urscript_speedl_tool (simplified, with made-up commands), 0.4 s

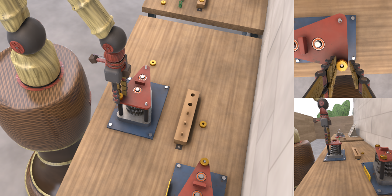R -102 1014 763, 0 100 0, -28 0 -96, 32. Camera 2018, 0 80 59, 100 0 0

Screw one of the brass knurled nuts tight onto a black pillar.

speedl(in_tool([0.032, -0.013, 0.003, 0.00, 0.00, 0.00]), a=5)
rq_move(195)
